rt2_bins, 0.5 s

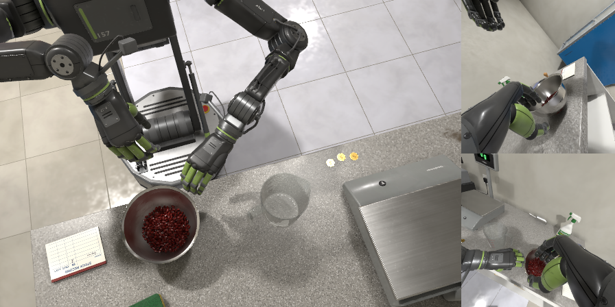R 473 25 336, -4 31 -95, 100 6 -2, 41, tips 15 19 124, 21 75 125, 4 75 125, -12 76 122, -27 78 110. L 514 88 119, 32 -38 -87, -46 74 -49, 45, tips 15 -17 125, 21 -76 126, 4 -77 125, -12 -77 122, -27 -80 109. Camera 861 125 1086, -37 7 -93, 27 96 -4

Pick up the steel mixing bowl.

0 131 130 125 129 128 128 145 128 128 128 128 128 128 128 128 128 128 128 128 128 128 128 142 105 133 118 134 115 136 128 128 128 128 128 128 128 128 128 128 128 128 128 128 128
